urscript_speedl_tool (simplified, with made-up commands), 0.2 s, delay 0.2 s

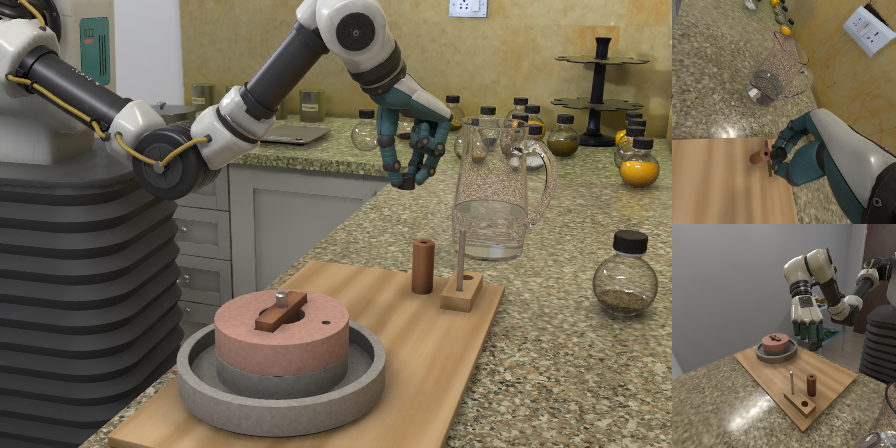R 94 227 948, 0 100 0, 81 0 58, 16, tips 15 30 124, 24 61 125, 6 60 125, -10 41 57, -22 41 52. Base. Camera 404, 0 30 95, 100 -1 0

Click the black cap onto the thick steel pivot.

speedl(in_tool([-0.112, -0.200, -0.025, -0.01, -0.01, 0.48]), a=5)
rq_move(254)
set_thumb([0.000, 0.000, 0.000])
set_index([0.000, 0.000, 0.000])
set_middle([0.000, 0.000, 0.000])
set_ring([-0.005, 0.004, -0.004])
set_little([0.000, 0.000, 0.000])
set_base([0.000, 0.000, 0.00])
